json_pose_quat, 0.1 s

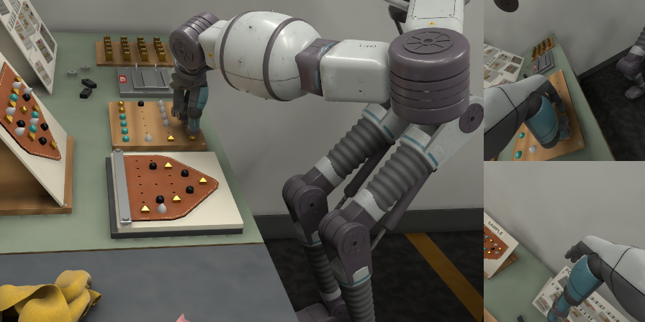R 773 -186 1200, 0 0 -100, 100 0 0, 119, tips 21 -14 152, 30 130 154, 6 130 155. L 549 97 794, 1 5 -100, 10 99 5, 0, tips 24 -43 133, 27 -71 135, 9 -54 90. Camera 1036 1355 1357, -40 -82 -42, -91 41 8
{"right": {"position": [0.773, -0.186, 1.200], "rotation": [0.002, 0.707, 0.707, 0.001], "gripper": 0.119, "thumb": [0.021, -0.014, 0.152], "index": [0.030, 0.130, 0.154], "middle": [0.006, 0.130, 0.155]}, "left": {"position": [0.549, 0.097, 0.794], "rotation": [0.005, 0.051, 0.998, 0.023], "gripper": 0.000, "thumb": [0.024, -0.043, 0.133], "index": [0.027, -0.071, 0.135], "middle": [0.009, -0.054, 0.090]}}

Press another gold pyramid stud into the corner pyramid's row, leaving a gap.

{"left": {"position": [0.549, 0.098, 0.796], "thumb": [0.025, -0.050, 0.130], "index": [0.028, -0.066, 0.132], "middle": [0.009, -0.054, 0.086]}}
